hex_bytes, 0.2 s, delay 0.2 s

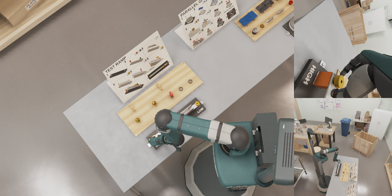R -125 2288 512, -16 86 49, -95 0 -32, 21, tips 15 22 125, 15 72 125, 6 43 74. Base. Camera 2363, -7 95 32, 100 8 0

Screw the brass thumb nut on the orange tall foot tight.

8118037F7800800800E557FA82B8008017D6801800800800800800800
